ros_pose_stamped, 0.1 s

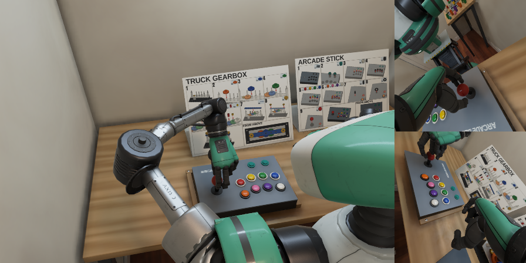R 420 -147 126, 0 1 -100, 76 65 1, 29, tips 16 17 107, 16 77 107, 6 44 75, -10 40 66, -21 39 60. L 434 150 104, 0 1 -100, 100 8 0, 39, tips 14 -20 124, 24 -75 126, 5 -73 125, -10 -42 58, -22 -41 52. Base. Camera -159 308 789, 77 -13 -63, -18 -98 -2
right_pose: {position: {x: 0.4203, y: -0.1472, z: 0.1257}, orientation: {x: 0.419, y: 0.908, z: 0.004, w: 0.001}}
right_gripper: {position: 0.0289}
right_thumb: {thumb_x: 0.0160, thumb_y: 0.0166, thumb_z: 0.1069}
right_index: {index_x: 0.0163, index_y: 0.0773, index_z: 0.1074}
right_middle: {middle_x: 0.0064, middle_y: 0.0437, middle_z: 0.0746}
right_ring: {ring_x: -0.0101, ring_y: 0.0402, ring_z: 0.0660}
right_little: {little_x: -0.0210, little_y: 0.0388, little_z: 0.0600}
left_pose: {position: {x: 0.4342, y: 0.1495, z: 0.1039}, orientation: {x: -0.677, y: -0.736, z: -0.002, w: 0.004}}
left_gripper: {position: 0.0386}
left_thumb: {thumb_x: 0.0136, thumb_y: -0.0203, thumb_z: 0.1240}
left_index: {index_x: 0.0237, index_y: -0.0753, index_z: 0.1257}
left_middle: {middle_x: 0.0055, middle_y: -0.0726, middle_z: 0.1246}
left_ring: {ring_x: -0.0100, ring_y: -0.0422, ring_z: 0.0575}
left_little: {little_x: -0.0220, little_y: -0.0411, little_z: 0.0521}
base: {forward: 0.0000, left: 0.0000, turn_left: 0.000}

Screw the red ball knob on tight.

right_pose: {position: {x: 0.4201, y: -0.1470, z: 0.1257}, orientation: {x: 0.419, y: 0.908, z: 0.004, w: 0.001}}
right_gripper: {position: 0.0286}
right_thumb: {thumb_x: 0.0152, thumb_y: 0.0169, thumb_z: 0.1069}
right_index: {index_x: 0.0161, index_y: 0.0774, index_z: 0.1072}
right_middle: {middle_x: 0.0057, middle_y: 0.0438, middle_z: 0.0750}
right_ring: {ring_x: -0.0102, ring_y: 0.0403, ring_z: 0.0656}
right_little: {little_x: -0.0206, little_y: 0.0389, little_z: 0.0600}
left_pose: {position: {x: 0.4355, y: 0.1514, z: 0.1025}, orientation: {x: -0.487, y: -0.874, z: -0.001, w: 0.005}}
left_gripper: {position: 0.0413}
left_thumb: {thumb_x: 0.0136, thumb_y: -0.0186, thumb_z: 0.1239}
left_index: {index_x: 0.0236, index_y: -0.0743, index_z: 0.1257}
left_middle: {middle_x: 0.0063, middle_y: -0.0749, middle_z: 0.1244}
left_ring: {ring_x: -0.0100, ring_y: -0.0402, ring_z: 0.0635}
left_little: {little_x: -0.0221, little_y: -0.0401, little_z: 0.0551}
base: {forward: -0.0001, left: 0.0000, turn_left: 0.000}
